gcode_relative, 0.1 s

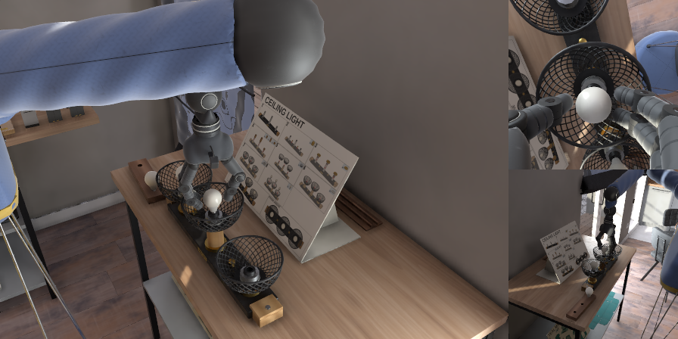R 563 -224 180, 1 0 -100, -94 34 -1, 51, tips 0 -37 177, 15 36 178, -15 36 178. Base. Camera 178 -1085 877, 42 72 -55, 86 -51 -2

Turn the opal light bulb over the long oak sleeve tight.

G91 G1 X0.0 Y0.0 Z0.0 A0.2 B0.2 C10.1 S50.6
